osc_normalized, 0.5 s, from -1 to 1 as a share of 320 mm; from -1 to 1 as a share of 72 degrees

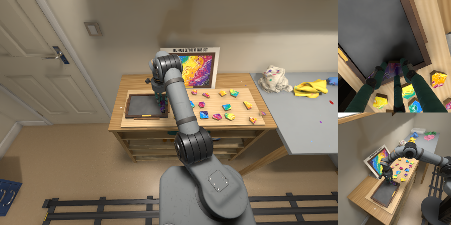R 639 197 54, -1 -5 -100, 97 26 -3, 42. Base. Camera 12 167 814, 58 -2 -82, -3 -100 0

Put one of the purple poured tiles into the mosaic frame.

[0.000, 0.000, 0.000, 0.000, 0.000, 0.000, 0.12, 0.000, 0.000, 0.000]
